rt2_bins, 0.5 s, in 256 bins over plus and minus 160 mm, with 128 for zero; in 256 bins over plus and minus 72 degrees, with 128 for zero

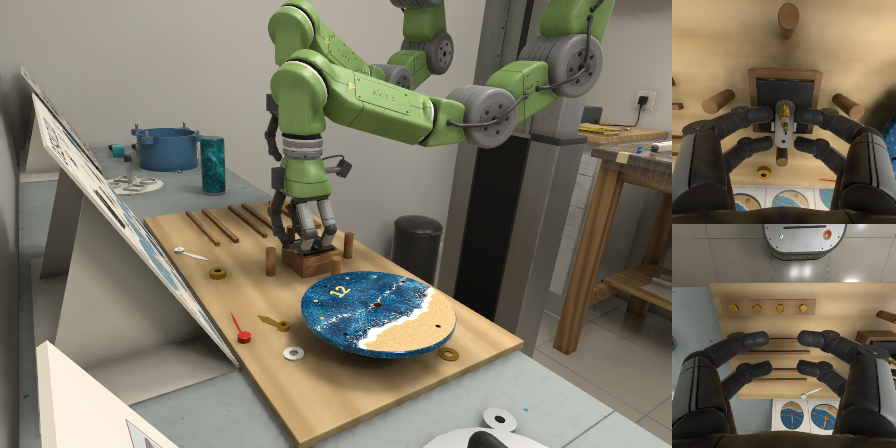R 444 -120 136, 0 0 -100, 0 100 0, 27, tips 18 -22 131, 18 21 131, -18 21 131, -18 -21 131. L 536 81 50, -1 1 -100, 0 100 1, 23, tips 18 20 130, 18 -19 131, -18 -19 131, -18 19 131. Base. Camera 880 660 340, -54 -76 -35, -83 56 6

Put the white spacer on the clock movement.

0 128 128 128 128 128 128 201 128 128 128 128 128 128 128 128 128 128 128 128 128 128 181 128 128 128 210 128 128 128 128 128 128 128 128 128 128 128 128 128 128 128
